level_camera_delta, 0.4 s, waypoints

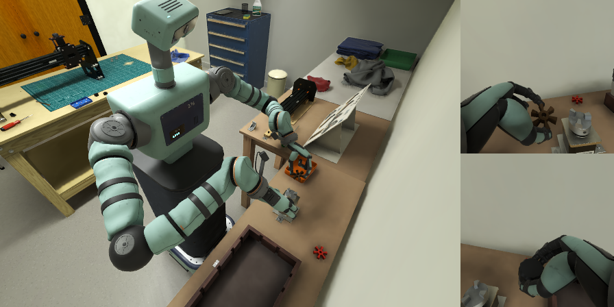R 159 551 350, 46 82 34, 60 0 -80, 34, tips 12 15 104, 18 62 105, 3 61 105. L 237 588 500, -14 78 -61, -93 11 36, 21, tips 8 -15 104, 22 -61 105, 5 -38 53. Base. Camera 1577, -1 69 72, 100 1 0

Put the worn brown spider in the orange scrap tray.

R500499500500500500485t501519496i499488497m500493498 L529525552498467506486t512468489i496530487m500500500 B500500500
